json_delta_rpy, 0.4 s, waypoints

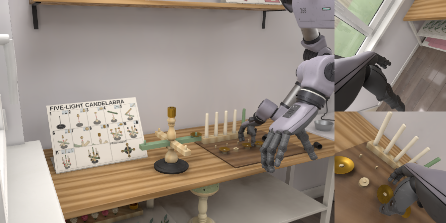R 64 -474 47, -1 0 -100, 27 -96 0, 65, tips 15 7 124, 24 87 126, 5 88 125, -11 40 66, -27 38 59. L 317 326 304, -15 17 -97, -99 4 16, 96, tips 15 12 123, 26 -105 124, 5 -106 125, -16 -106 122, -40 -102 103. Base. Camera 735 995 618, -17 -95 -26, -98 17 0

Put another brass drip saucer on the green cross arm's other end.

{"right": {"position": {"x": 0.3, "y": -0.1, "z": -12.8}, "thumb": {"thumb_x": 0.0, "thumb_y": -0.3, "thumb_z": 0.0}, "index": {"index_x": -0.5, "index_y": 0.2, "index_z": 0.0}, "middle": {"middle_x": 0.0, "middle_y": 0.3, "middle_z": 0.0}, "ring": {"ring_x": 0.0, "ring_y": 0.0, "ring_z": 0.1}, "little": {"little_x": 0.0, "little_y": 0.0, "little_z": 0.1}}, "base": {"forward": 0.2, "left": 0.1, "turn_left": 0.0}}
